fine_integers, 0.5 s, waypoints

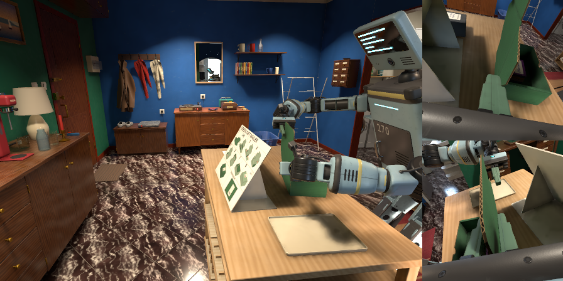R 549 -46 1065, 0 93 -38, 100 0 0, 18. L 576 212 986, -1 -93 -37, -100 0 1, 0. Base. Camera 786 1101 1351, 12 -95 -28, -99 -12 -1
54921,-4591,106512,-14915,-14840,-10035,1759,57643,21166,98612,14851,-14802,9936,0,0,0,0

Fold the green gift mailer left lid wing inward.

54917,-4671,106443,-14947,-14782,-10068,0,54179,17194,98704,14899,-14881,9973,4231,-5,-5,1
